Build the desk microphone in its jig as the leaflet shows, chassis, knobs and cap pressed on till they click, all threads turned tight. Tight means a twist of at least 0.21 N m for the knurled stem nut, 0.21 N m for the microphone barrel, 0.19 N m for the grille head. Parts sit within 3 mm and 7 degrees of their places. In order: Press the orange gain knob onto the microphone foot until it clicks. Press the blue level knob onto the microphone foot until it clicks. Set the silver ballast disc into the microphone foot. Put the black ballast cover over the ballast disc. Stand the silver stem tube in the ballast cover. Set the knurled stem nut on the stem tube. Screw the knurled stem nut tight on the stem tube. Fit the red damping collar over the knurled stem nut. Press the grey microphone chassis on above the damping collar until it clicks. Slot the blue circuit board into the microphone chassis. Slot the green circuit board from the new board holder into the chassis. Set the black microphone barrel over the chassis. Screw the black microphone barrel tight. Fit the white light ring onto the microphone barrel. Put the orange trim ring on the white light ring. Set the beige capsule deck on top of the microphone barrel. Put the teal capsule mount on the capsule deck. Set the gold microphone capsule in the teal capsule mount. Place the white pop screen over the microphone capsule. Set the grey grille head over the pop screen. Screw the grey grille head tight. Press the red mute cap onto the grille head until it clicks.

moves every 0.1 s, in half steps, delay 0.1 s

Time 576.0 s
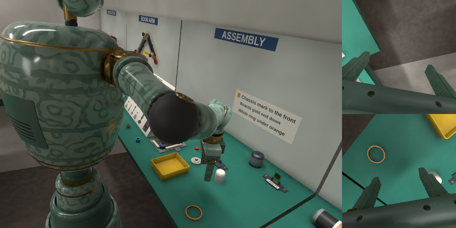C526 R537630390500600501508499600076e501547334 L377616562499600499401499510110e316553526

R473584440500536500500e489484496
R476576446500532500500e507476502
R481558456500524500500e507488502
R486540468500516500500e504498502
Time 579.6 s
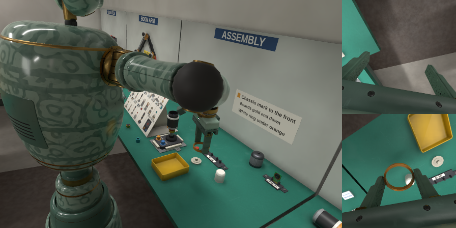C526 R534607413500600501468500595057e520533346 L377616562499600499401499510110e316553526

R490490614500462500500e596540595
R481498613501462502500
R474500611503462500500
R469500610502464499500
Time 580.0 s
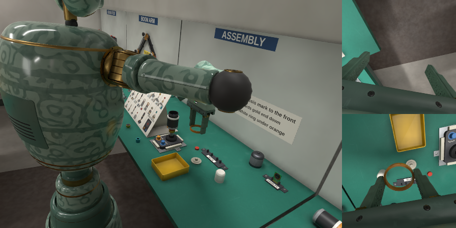C526 R531605440500600500439500579057e540543369 L378616562499600499401499510110e316553526

R464504607500464500500
R458506606500462500500e535540627
R453510602502462499500
R450512599503464500500
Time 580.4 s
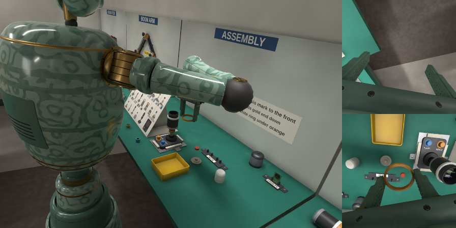C526 R524606461500600500421501562057e549553397 L378616562499600499401499510110e316553526

R451514591503466500500
R454514581503468500500
R465510560500476500500
R477508538500484500500
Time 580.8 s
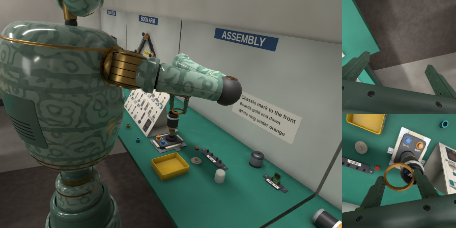C526 R513609482500600500408500539057e548558418 L377616562499600499401499510110e316553526

R489504519
R495502504503498500500
hold
R500498497
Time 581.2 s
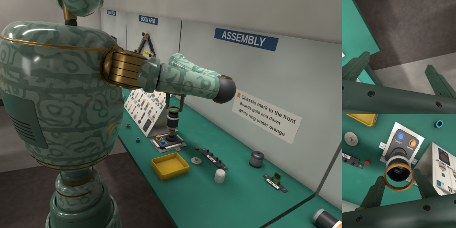C526 R512610484500600501407500536057e547559421 L378616562499600499401499510110e316553526

R502498499
R500502497
R499508493
R499510493
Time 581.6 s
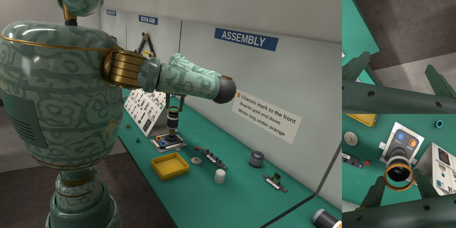C526 R512610484500600501407500536057e547560420 L377616562499600499401499510110e316553526

R500508497
R500508500
R499510498
R499510498
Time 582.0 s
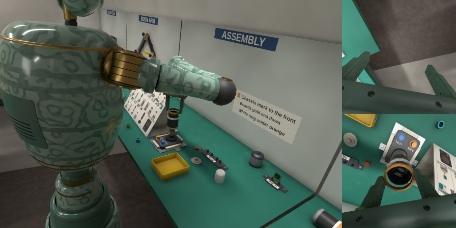C526 R512612483500600501407500536057e547561420 L377616562499600499401499510110e316553526

R500510500
R500510500
R500510500
R500510500
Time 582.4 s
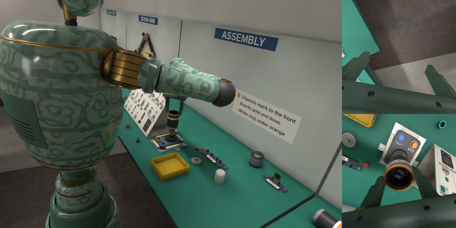C526 R512615483500600501407500536057e547562420 L377616562499600499401499510110e316553526

R499508498
R500508497
R502510499
R500506500
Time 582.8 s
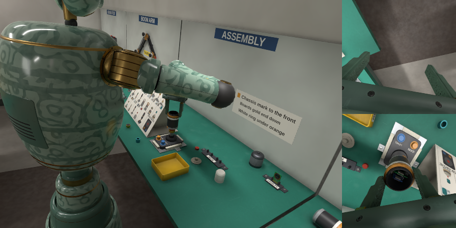C526 R512617483500600501407500536057e546563419 L377616562499600499401499510110e316553526

R500500500
hold
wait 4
R500500500500500500519
hold
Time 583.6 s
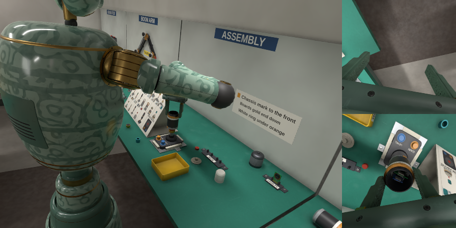C526 R512617483500600501407500536062e546563419 L377616562499600499401499510110e316553526

hold
R499498498
hold
R500484500
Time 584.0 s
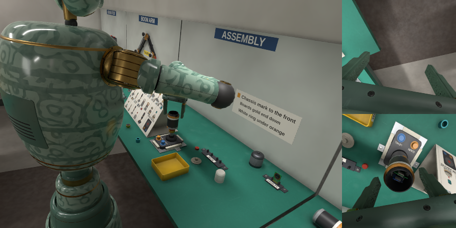C526 R512617483500600501407500536076e546563419 L377616562499600499401499510110e316553526

R500460500
R505442491500502500500
R517438477498508501460
R539458455498516501460
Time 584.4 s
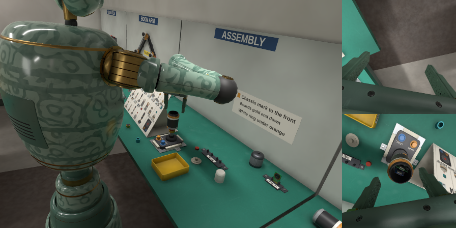C526 R513606481500600501408500538076e548557417 L377616562499600499401499510110e316553526

R559488429500524500460
R571506412500528500500
R575510407498530501500
R566532419497532500460
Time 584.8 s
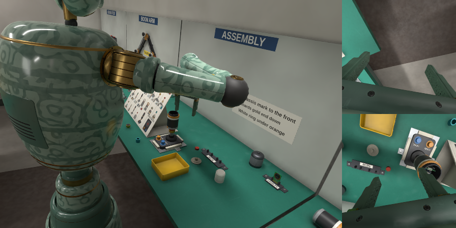C526 R530607461499600501419499559036e548552393 L378616562499600499401499510110e316553526

R549570439499532498487
R537598456499532498500
R529608465499534498500
R524608469500534500500
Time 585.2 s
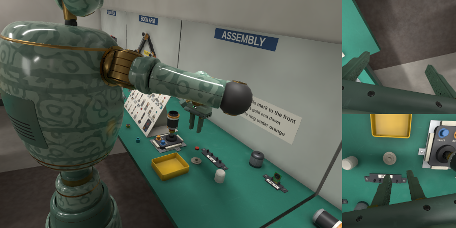C526 R537628451500600500436500577031e546553383 L377616562499600499401499510110e316553526

R519602473500532500500
R515584481502524499500
R509560488502516499500
R504534492500510500500
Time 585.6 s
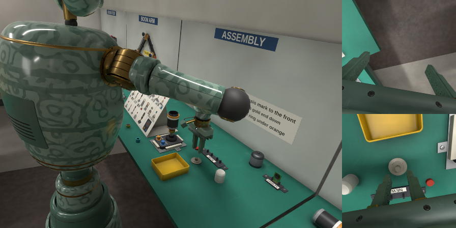C526 R540644448500600500449500586031e545557382 L378616562499600499401499510110e316553526

R502512496
hold
hold
R498516504502500499500
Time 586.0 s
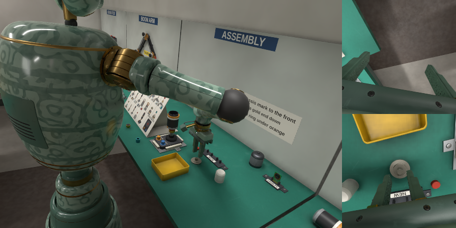C526 R541645447500600500451500587031e545558383 L377616562499600499401499510110e316553526

R498534504
R500538503
R500532500
R499518498
